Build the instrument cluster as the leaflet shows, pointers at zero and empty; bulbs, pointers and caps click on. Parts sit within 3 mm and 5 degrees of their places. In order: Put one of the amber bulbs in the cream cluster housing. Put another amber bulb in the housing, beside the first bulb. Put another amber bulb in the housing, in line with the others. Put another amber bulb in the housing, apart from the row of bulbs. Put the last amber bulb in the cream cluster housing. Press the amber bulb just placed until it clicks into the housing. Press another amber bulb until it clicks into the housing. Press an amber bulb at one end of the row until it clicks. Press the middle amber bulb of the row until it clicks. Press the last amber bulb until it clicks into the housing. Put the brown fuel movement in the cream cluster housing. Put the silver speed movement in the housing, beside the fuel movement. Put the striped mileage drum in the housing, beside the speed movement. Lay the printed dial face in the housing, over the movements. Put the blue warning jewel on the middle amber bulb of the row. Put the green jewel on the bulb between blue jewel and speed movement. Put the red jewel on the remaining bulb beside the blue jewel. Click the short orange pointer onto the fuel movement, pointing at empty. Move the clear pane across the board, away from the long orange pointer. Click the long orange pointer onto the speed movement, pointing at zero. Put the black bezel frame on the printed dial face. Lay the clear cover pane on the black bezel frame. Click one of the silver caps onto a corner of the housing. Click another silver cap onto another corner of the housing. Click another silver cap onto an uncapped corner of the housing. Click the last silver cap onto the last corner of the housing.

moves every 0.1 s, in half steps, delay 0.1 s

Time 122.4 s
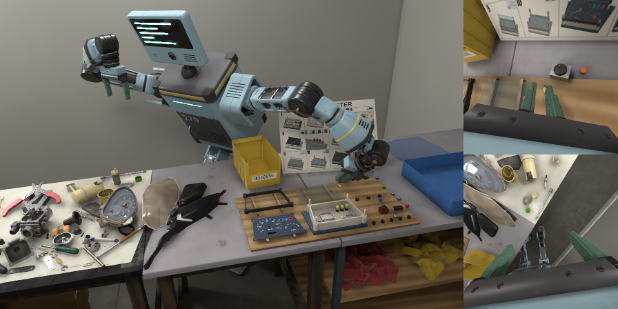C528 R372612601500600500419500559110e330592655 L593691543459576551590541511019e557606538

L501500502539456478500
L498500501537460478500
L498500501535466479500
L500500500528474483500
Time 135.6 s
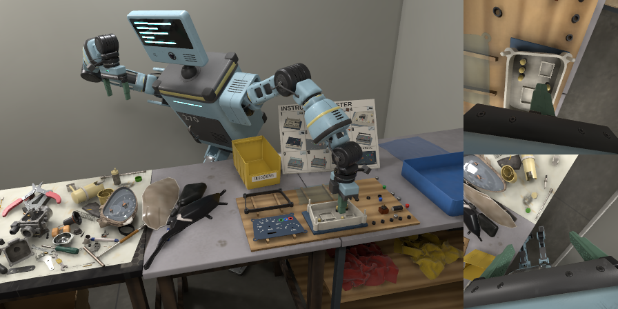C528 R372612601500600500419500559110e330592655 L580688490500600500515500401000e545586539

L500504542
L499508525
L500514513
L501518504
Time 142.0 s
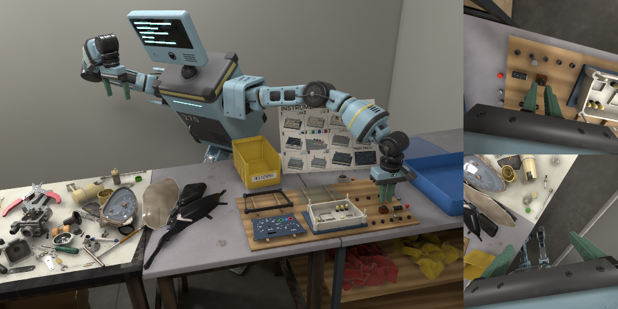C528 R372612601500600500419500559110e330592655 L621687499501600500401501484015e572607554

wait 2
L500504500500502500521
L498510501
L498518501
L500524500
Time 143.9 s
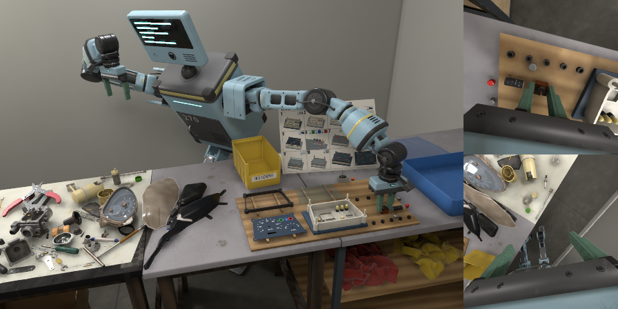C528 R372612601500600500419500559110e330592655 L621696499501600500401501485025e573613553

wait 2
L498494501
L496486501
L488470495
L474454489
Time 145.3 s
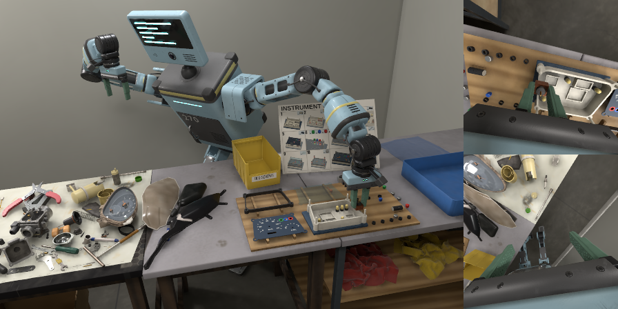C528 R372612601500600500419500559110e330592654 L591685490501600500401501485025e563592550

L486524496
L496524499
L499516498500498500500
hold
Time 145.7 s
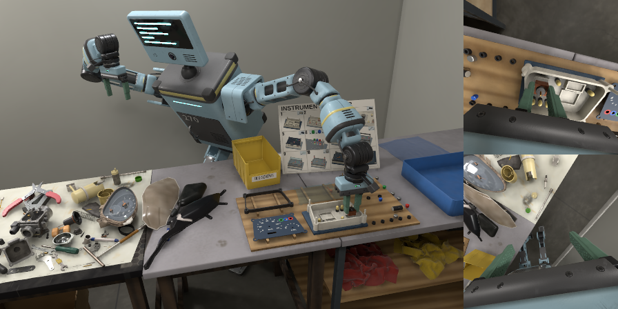C528 R372612601500600500419500559110e330592655 L588689489501600500401501485025e563594549

hold
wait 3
L501506502
L501510502
L501510502
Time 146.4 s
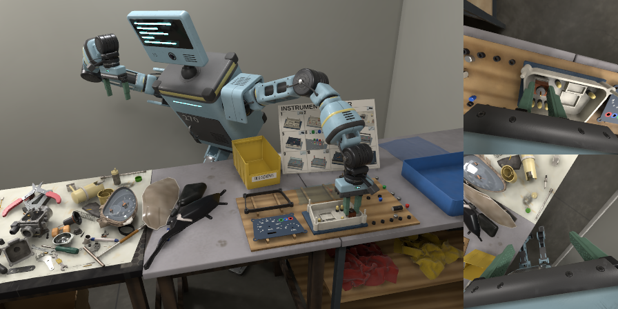C528 R372612601500600500419500559110e330592655 L588690489501600500401501484025e563594548

L500504500498500499500
L500502500
L500500500500500500500
L498502501
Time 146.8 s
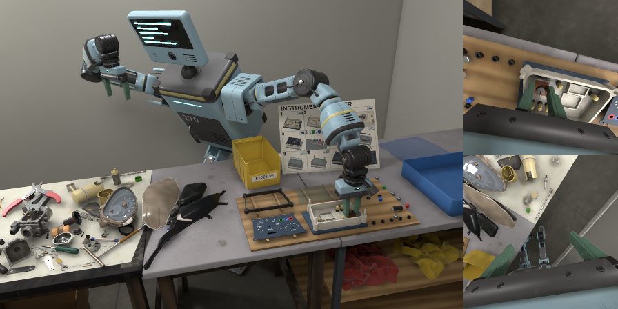C528 R372612601500600500419500559110e330592655 L589691489501600499401501484025e563595548

hold
L499500498
L501500498
hold
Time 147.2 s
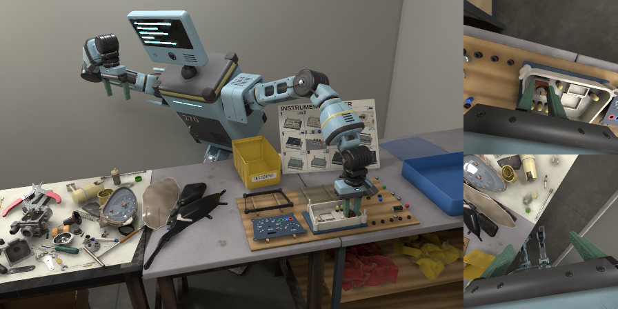C528 R372612601500600500419500559110e330592655 L588692489501600500401501484025e563595548

L501502502
L500506500
L500508500
hold
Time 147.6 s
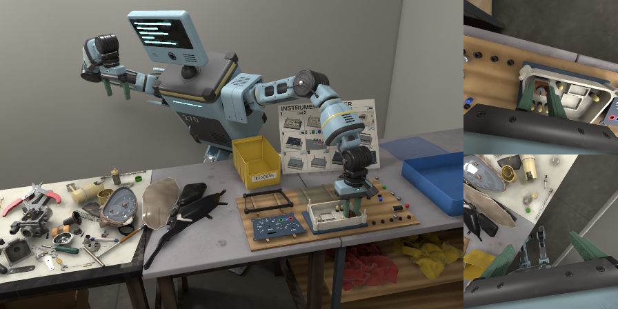C528 R372612601500600500419500559110e330592655 L588693489501600500401501484025e563596548

hold
L500502500500500500510
L500502500500500500505
hold
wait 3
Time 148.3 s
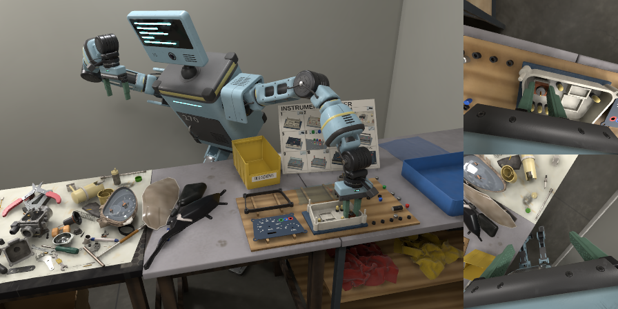C528 R372612601500600500419500559110e330592655 L588693489501600500401501484029e563596548

L500498500
L500488500
L501476502
L501458510502502499500
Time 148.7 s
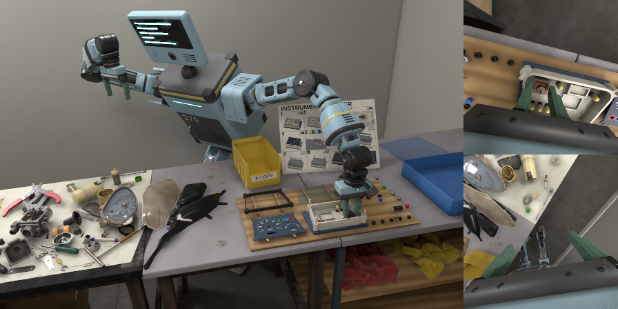C528 R372612601500600500419500559110e330592655 L589691489501600500401501484030e563594549

L503446522
L507452544504504499500
L512466565508506498500
L516484585510508497500
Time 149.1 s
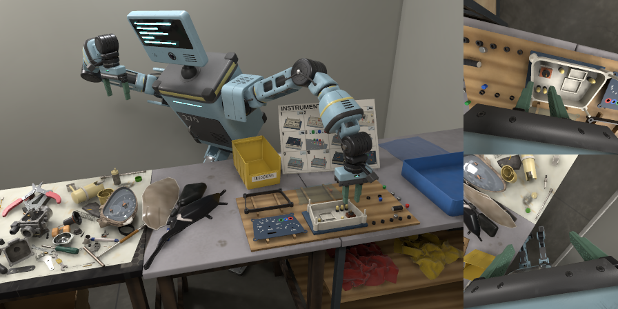C528 R372612601500600500419500559110e330592655 L590681496502600502401502487030e562586553

L517496597510508499500
L517500602510508499500
L518500599510510497500
L518500601512510498500
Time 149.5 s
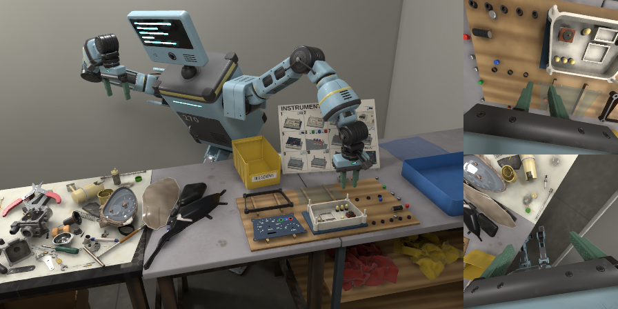C528 R372612601500600500419500559110e330592654 L594680518504600509400505493030e562577562

L517500602512508498500
L517500602512508498500
L517498597512510498500
L516500587510508499500
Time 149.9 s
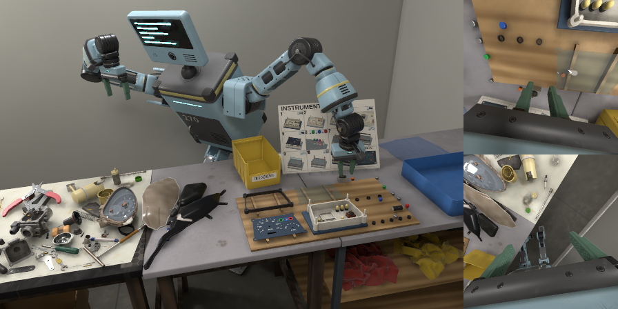C528 R372612601500600500419500559110e330592655 L598680540507598517400507501030e561571570

L512504574508506500500
L510518551506504498500
L505532530504502499500
L502534514
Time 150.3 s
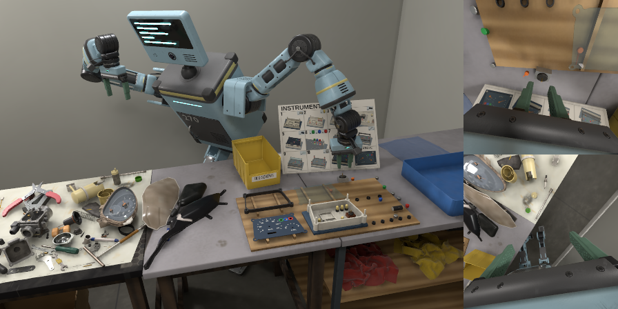C528 R372612601500600500419500559110e330592655 L600684555508597521400507505030e562569574

L501526504
L500514500
L500504500
hold
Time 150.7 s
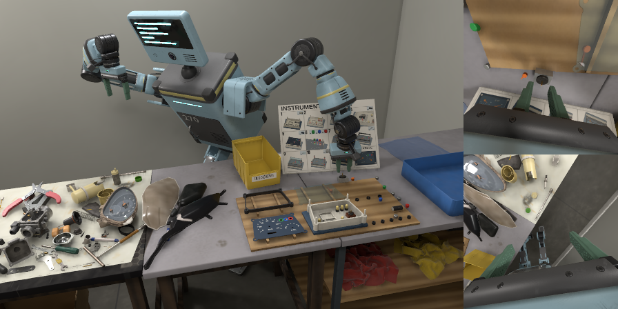C528 R372612601500600500419500559110e330592655 L600688555508597522400507505030e563571572

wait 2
L500504500498500501519
L500508500496500501500
L500516500
L500520500
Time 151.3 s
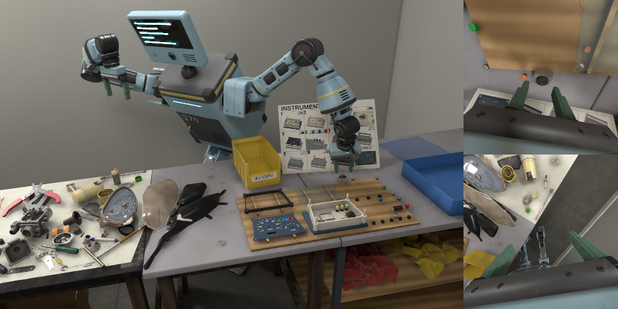C528 R372612601500600500419500559110e330592655 L600689555508598520400507505049e564572573

L500524500
L500526500
L500522500
L500516500
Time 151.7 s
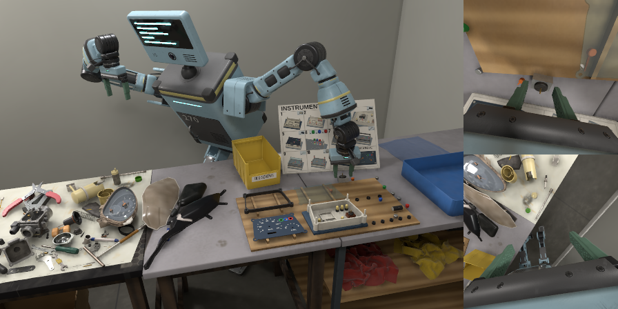C528 R372612601500600500419500559110e330592655 L600695555508598520400507505049e566575571

L500510500
L500506500
hold
hold
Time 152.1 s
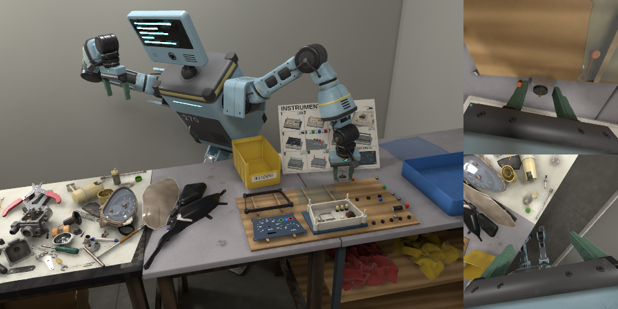C528 R372612601500600500419500559110e330592655 L600697555508598520400507505049e566577569

hold
L500500500499500498460
L500500500499500498460
L500500500500500500460
L500500500500500500490
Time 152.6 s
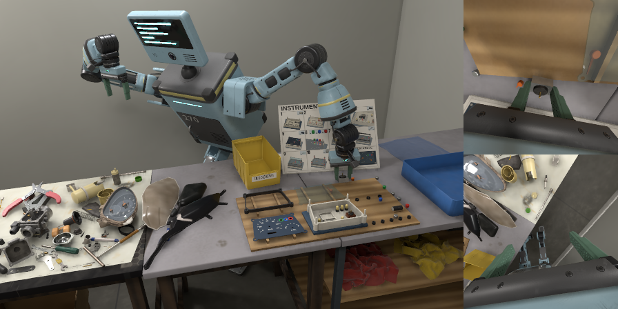C528 R372612601500600500419500559110e330592655 L600697555509598520400508505039e566577569

L500500500500500500490
L500500500500500500490
L499494498
L497484497
L492468488502500501500
L487450471503498503500
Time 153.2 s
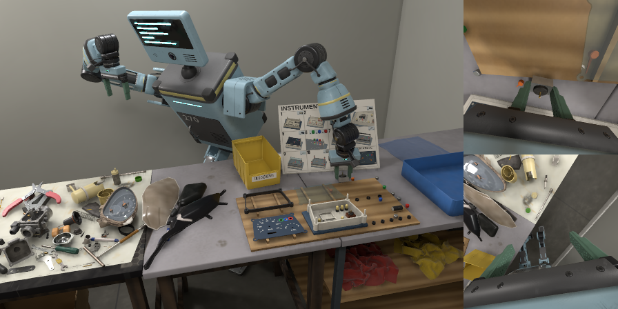C528 R372612601500600500419500559110e330592655 L600695555509598520400508505039e565576569

L479446452505494503500
L467458433509492503500
L460476418511492503500
L458492412512492505500
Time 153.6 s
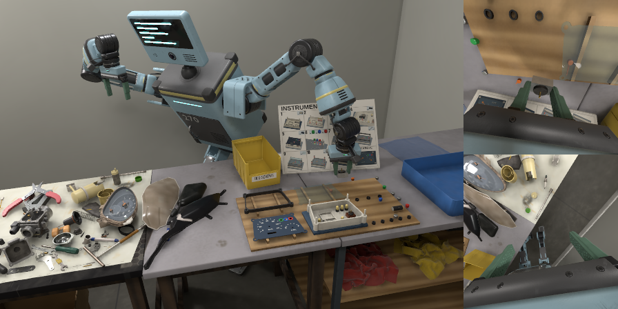C528 R372612601500600500419500559110e330592655 L595684545506597524400506502039e561572567

L456500411510490505500
L456500411509490503500
L456500411511492503500
L456500411511492503500
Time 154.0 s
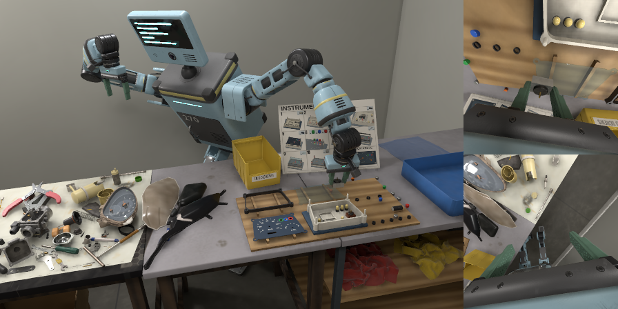C528 R372612601500600500419500559110e330592655 L585683525501594533400503495039e558579556

L457502409511490503500
L457502409511492503500
L460500418509492503500
L466500429507492504500
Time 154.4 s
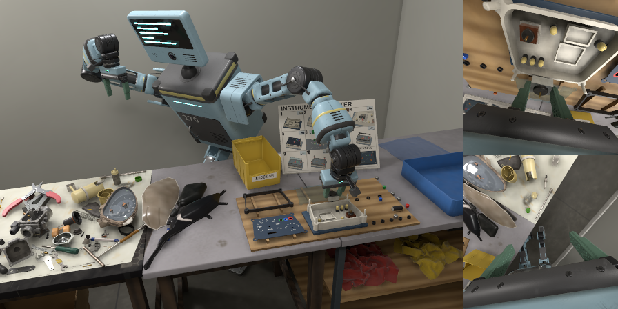C528 R372612601500600500419500559110e330592655 L575683505497591542401501489039e556593543

L473506447505494503500
L484518467504498501500
L490524480
L496526493
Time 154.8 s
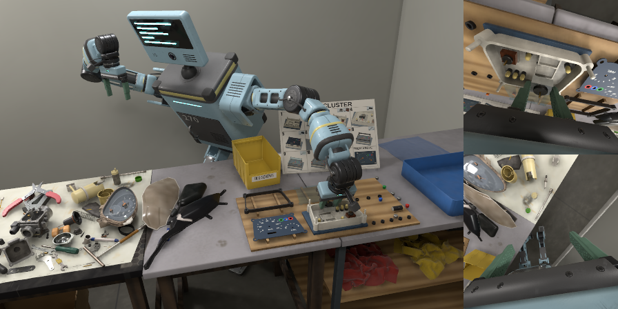C528 R372612601500600500419500559110e330592655 L569685493493588547401500485039e552606535

L499518498
L500508500
hold
L500500500500498500500
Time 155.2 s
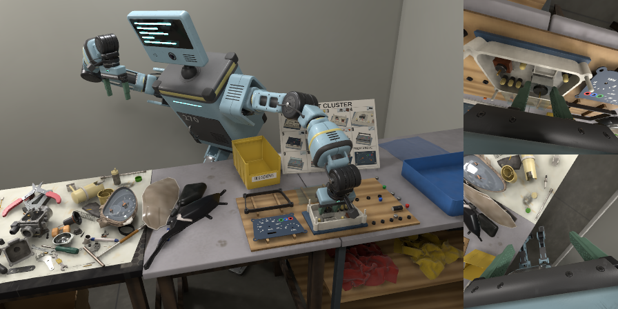C528 R372612601500600500419500559110e330592655 L569689492493588547401500485039e551609533

hold
L500500500500500500500
hold
hold
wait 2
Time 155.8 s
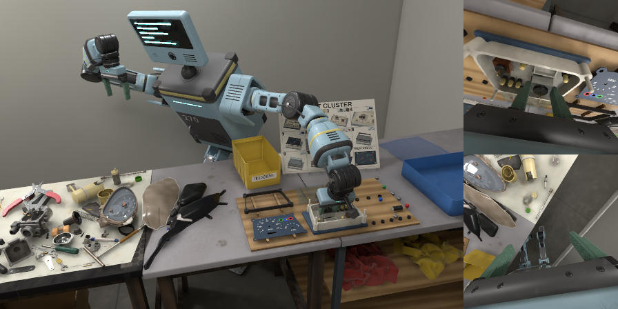C528 R372612601500600500419500559110e330592655 L569689492493588546401500485039e551609533

L500504500
L500508500499500498500
L500508500
L500504500
hold
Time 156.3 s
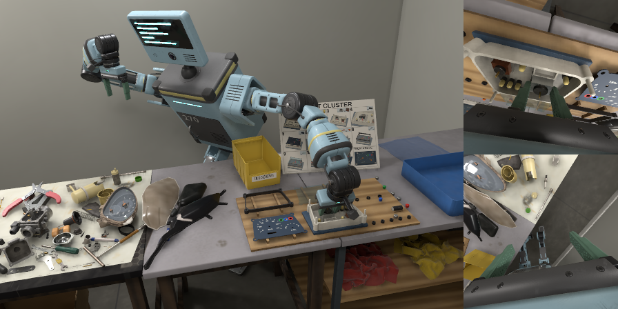C528 R372612601500600500419500559110e330592655 L569691492494588546401501485039e551610533

hold
L498500501
L498502499
hold
L499500498
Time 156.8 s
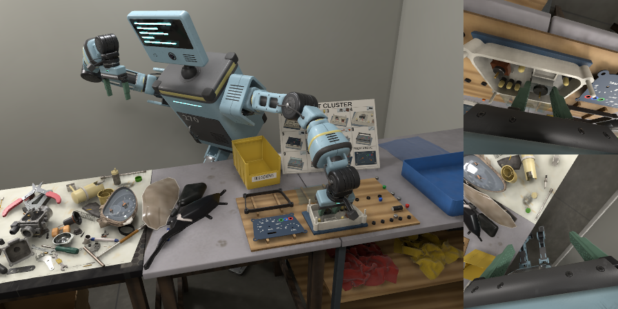C528 R372612601500600500419500559110e330592655 L569691492494588546401501485039e551610533

L500500500
L501502502
L501506502
L500508500
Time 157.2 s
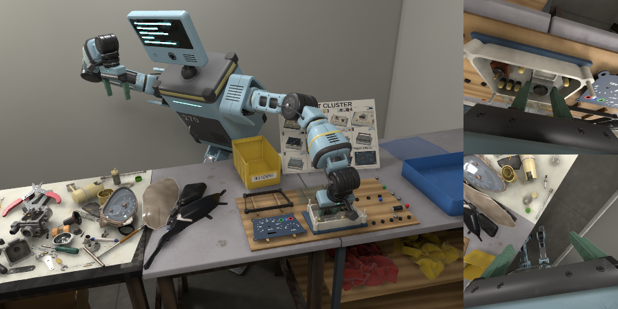C528 R372612601500600500419500559110e330592655 L569692492494589546401501485039e551610533

hold
hold
L500502500500500500510
L500502500500500500505
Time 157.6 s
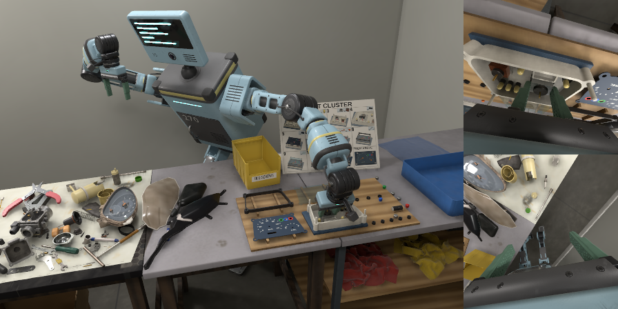C528 R372612601500600500419500559110e330592655 L569692492494588546401501485040e551611533

hold
hold
L500498500
L500490500
L502478499
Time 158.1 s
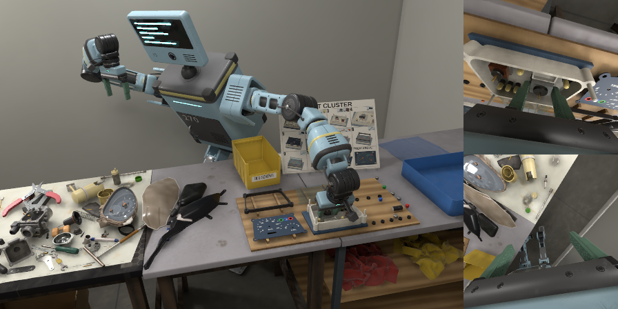C528 R372612601500600500419500559110e330592655 L569692492494588546401501485044e551610533

L509462501498500499500
L522452504493500498500
L542462506485500498500
L563480508479500498500
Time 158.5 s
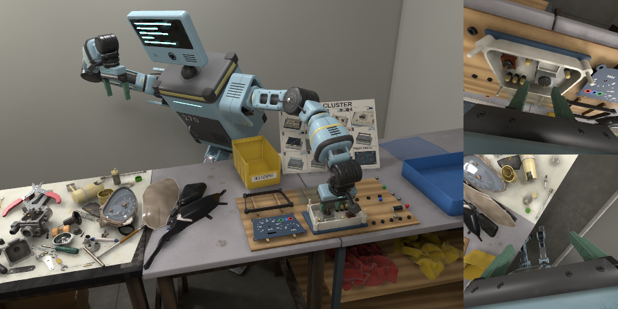C528 R372612601500600500419500559110e330592655 L571685492495590544401502484044e553605536

L581492511474500497500
L594498513471500494500
L598500514469500493500
L600500513467500494500
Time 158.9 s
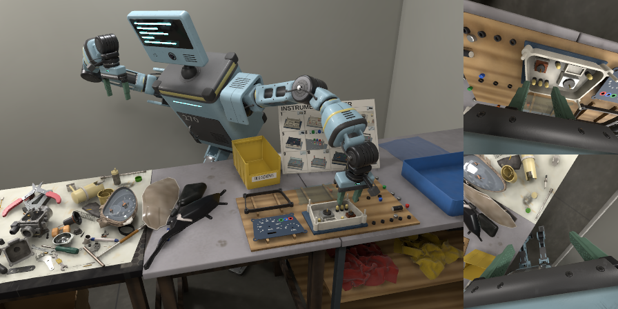C528 R372612601500600500419500559110e330592655 L588682494497597525401501484044e562599545

L600500513467500494500
L600500513467500494500
L600498513469500493500
L598500514469500495500
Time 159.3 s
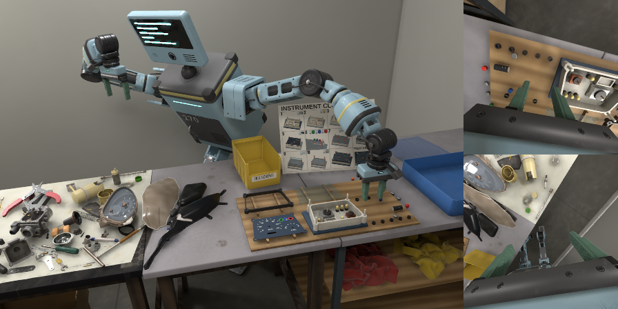C528 R372612601500600500419500559110e330592655 L611682497501600500401500484044e570597555

L587506511472500496500
L570514510477500494500
L548530506484500496500
L528544504491500499500
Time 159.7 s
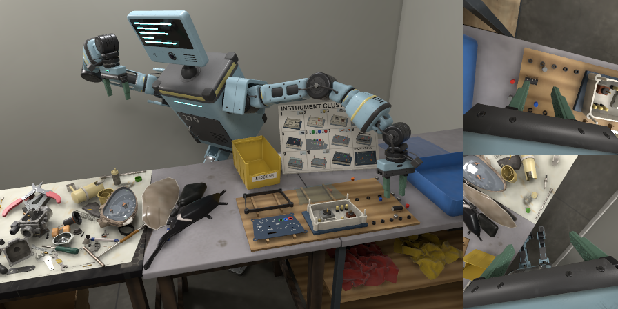C528 R372612601500600500419500559110e330592655 L632684500504597477401500483044e577605563

L513540500
L504526501499498498500
L500514500
hold
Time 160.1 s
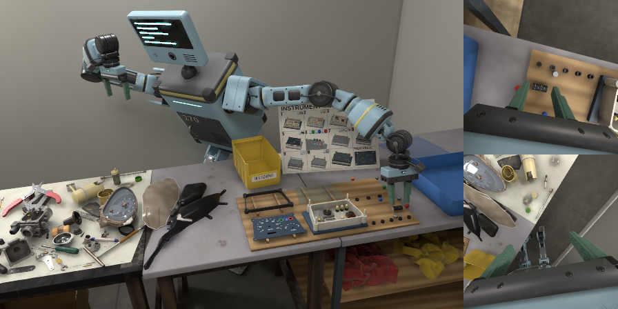C528 R372612601500600500419500559110e330592655 L634691501505597475401500483044e578609562

hold
hold
hold
L500510500498502501500
L500522500498504501500
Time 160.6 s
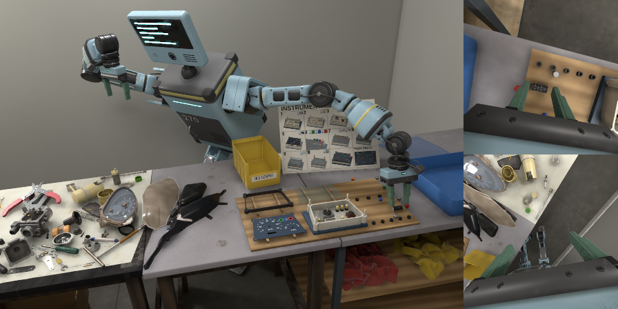C528 R372612601500600500419500559110e330592655 L634692501505597474401500483044e578609562

L500522500
L500516500
L499510498
L500506500
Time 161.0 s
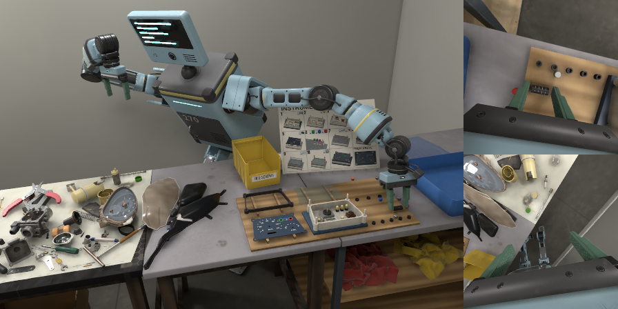C528 R372612601500600500419500559110e330592655 L634696500504596474401500484044e578613561

hold
hold
hold
L500500500500500500460
L500500500500500500460
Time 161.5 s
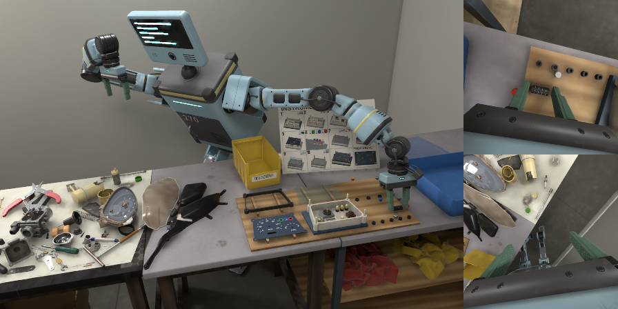C528 R372612601500600500419500559110e330592655 L634696501504596474401500484044e578613561

L500500500500500500462
hold
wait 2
L500494500
L496482499
